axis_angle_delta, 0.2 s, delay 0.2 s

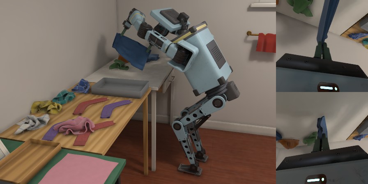R 476 -58 975, 45 17 -87, -34 94 1, 4. L 679 21 1116, 53 21 -82, -35 94 2, 5. Base. Camera -512 2043 1489, 43 -83 -36, -89 -45 -2

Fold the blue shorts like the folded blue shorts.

right position: -4.4 -3.5 2.0; rotation: -0.34 0.94 -0.03 13.2; gripper: 0.0
left position: -1.2 -2.4 -4.6; rotation: -0.36 0.93 -0.06 9.0; gripper: 0.0
base: 0.0 0.0 0.0
